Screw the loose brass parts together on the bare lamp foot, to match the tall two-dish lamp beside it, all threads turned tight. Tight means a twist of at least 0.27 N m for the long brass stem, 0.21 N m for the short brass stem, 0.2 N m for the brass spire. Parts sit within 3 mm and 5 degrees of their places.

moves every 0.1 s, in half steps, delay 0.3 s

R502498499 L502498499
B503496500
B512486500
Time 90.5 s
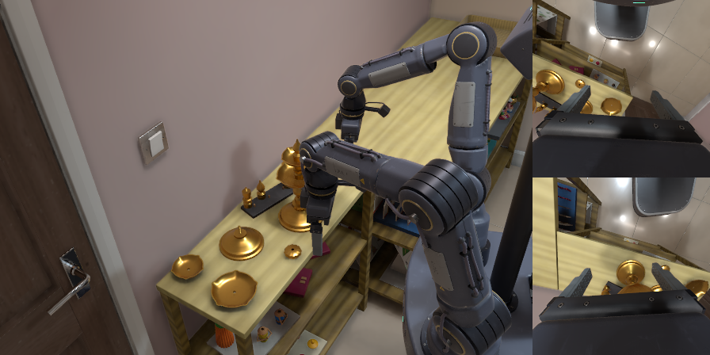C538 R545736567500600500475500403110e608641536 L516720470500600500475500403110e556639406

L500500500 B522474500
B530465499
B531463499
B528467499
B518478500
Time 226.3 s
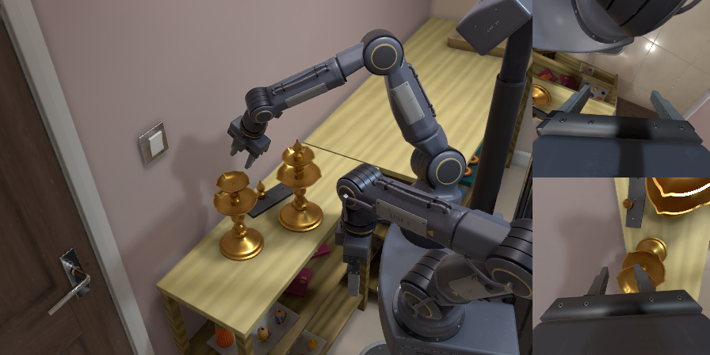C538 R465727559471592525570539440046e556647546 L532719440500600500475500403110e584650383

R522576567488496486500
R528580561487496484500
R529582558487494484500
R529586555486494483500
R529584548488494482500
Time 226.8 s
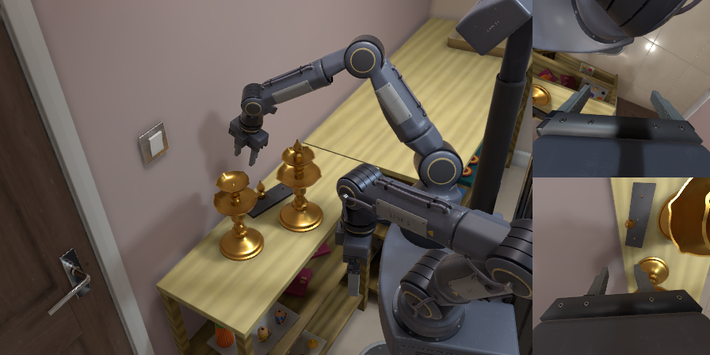C538 R468746578482597514577523440046e549656558 L532719441500600500475500403110e584650383

R528584542489494483500
R523574531490496485500
R515554516491498489500
R509534506496498493500
R504514502499498498500
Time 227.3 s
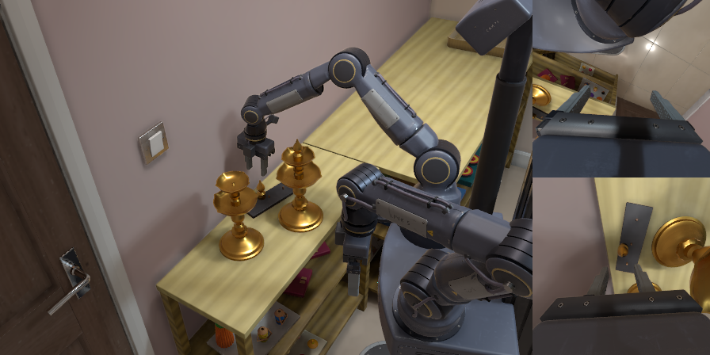C538 R475768591497600503582504443046e542670570 L532719441500600500475500403110e584650383

hold
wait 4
R501498497
hold
hold
hold
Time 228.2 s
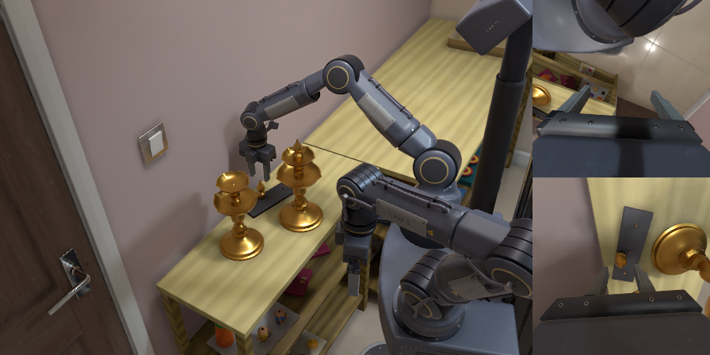C538 R476773592500600500583500443046e540673571 L532719441500600500475500403110e584650383

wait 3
R501512502
R499526503
R499542503
R501552502
R502556499
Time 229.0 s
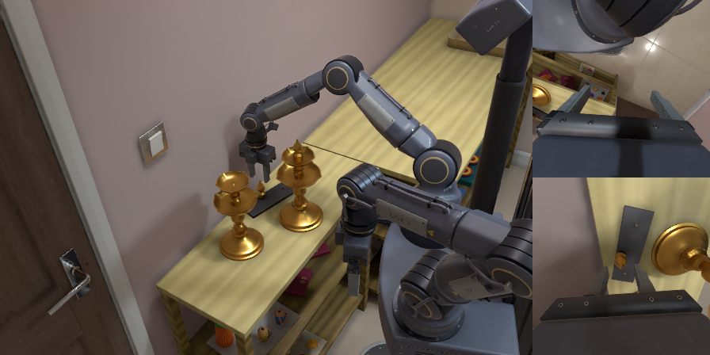C538 R476776592500600500583500444046e539675572 L532719441500600500475500403110e584650383

R502552499
R502538499
R503524501
R502512499
hold
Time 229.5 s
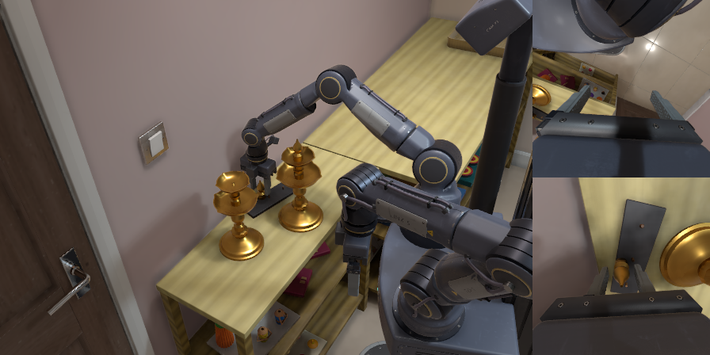C538 R476789592500600500583500444046e536682573 L532719441500600500475500403110e584650383

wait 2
R502498499500500500460
R502498499500500500460
R502498499500500500460
hold
R501498502500500500463
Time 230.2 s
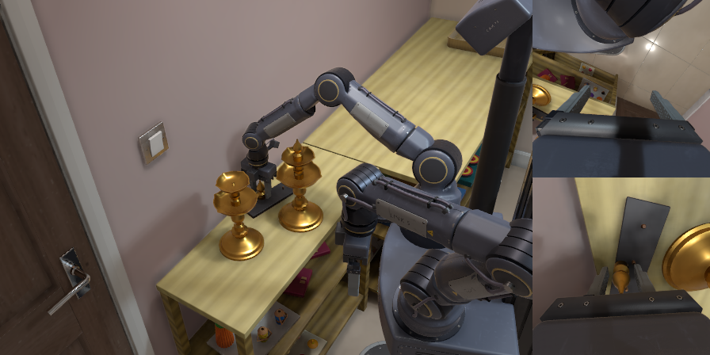C538 R476791592500600500583500444046e535684573 L532719441500600500475500403110e584650383

hold
R502492499
R502480499
R499460496500494500500
R497440488500484500500
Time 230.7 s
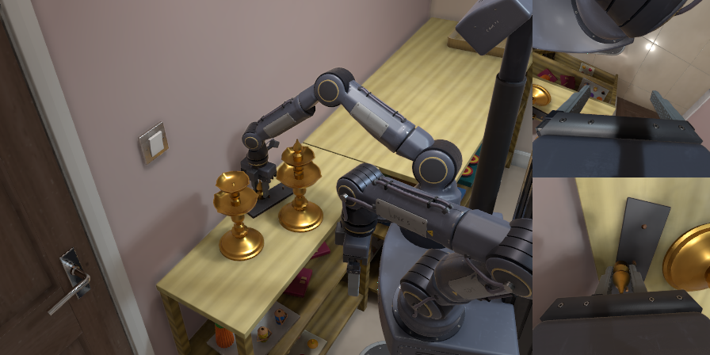C538 R475791592500600500583500443028e535684573 L532719441500600500475500403110e584650383

R493420476500474500500
R488410464500468500500
R486404457500462500500
R487408456500462500500
R486408454500462500500
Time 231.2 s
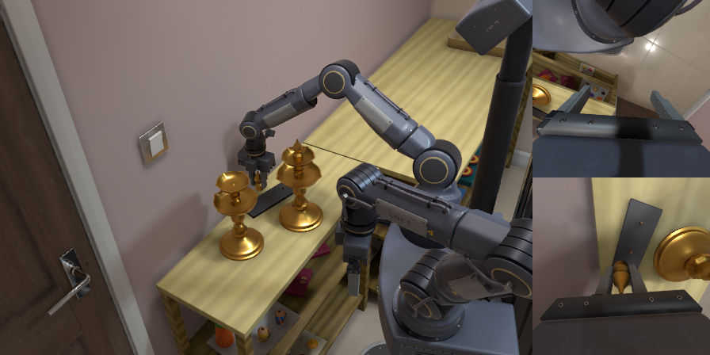C538 R474774587500600500591500458028e539674571 L532719441500600500475500403110e584650383

R484408451500462500500
R483410449500462500500
R482410447500460500500
R482410444500460500500
R483416442500462500500
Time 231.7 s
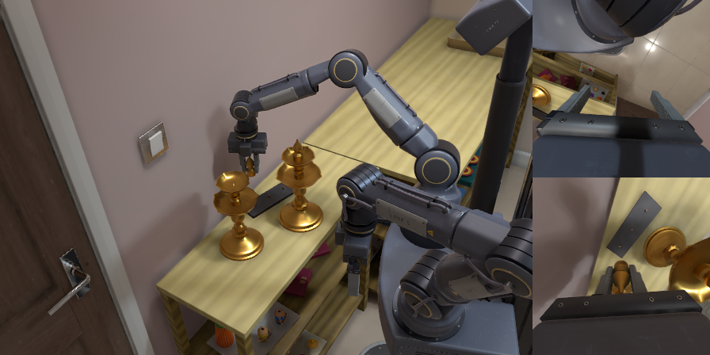C538 R469750575500600500600500492028e543665565 L532719441500600500475500403110e584650383

R482420437500462500500
R481426428500462500500
R481442421500462500500
R483464416500464500500
R485488423500468500500
